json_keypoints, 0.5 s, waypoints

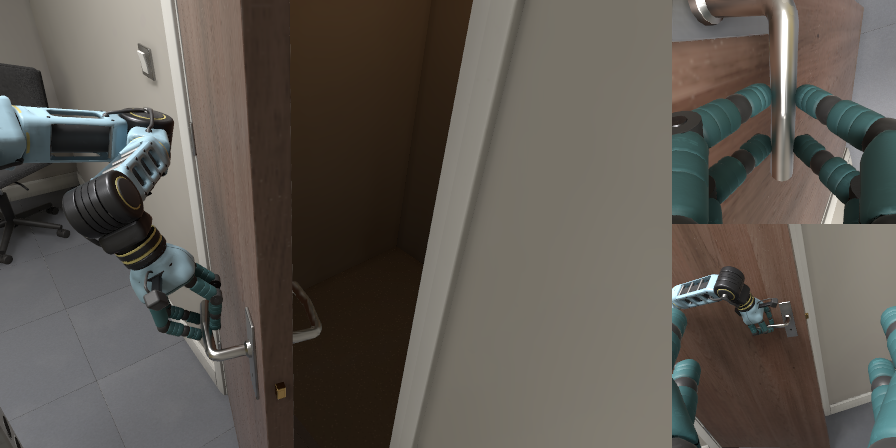R 384 -60 1296, 18 98 -9, 96 -19 -22, 112, tips 19 -66 131, 19 66 131, -19 66 131, -19 -66 131. L 358 444 1026, 23 37 -90, -30 -85 -43, 12, tips 18 13 130, 19 -14 131, -19 -15 131, -19 13 131. Camera 849 273 1514, -64 55 -54, 63 78 4
{"right": {"points": [362.3, -177.5, 1307.0, 320.8, -47.1, 1310.4, 446.8, -72.7, 1282.1], "thumb": [18.6, -65.8, 131.2], "index": [18.6, 65.7, 131.2], "middle": [-18.6, 65.7, 131.2], "ring": [-18.6, -65.7, 131.2]}, "left": {"points": [330.3, 399.9, 1134.3, 353.7, 430.6, 1019.6, 363.2, 457.6, 1033.2], "thumb": [18.4, 13.4, 130.5], "index": [18.6, -14.5, 131.2], "middle": [-18.6, -15.2, 131.2], "ring": [-18.6, 13.5, 130.8]}}

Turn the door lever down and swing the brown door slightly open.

{"right": {"points": [363.0, -178.1, 1306.7, 321.5, -47.7, 1310.3, 447.5, -73.3, 1281.9]}, "left": {"points": [332.2, 399.0, 1135.6, 350.3, 414.6, 1013.3, 370.3, 471.5, 1041.7], "thumb": [18.4, 31.5, 131.4], "index": [18.6, -31.8, 131.2], "middle": [-18.6, -31.3, 131.1], "ring": [-18.6, 31.9, 130.8]}}
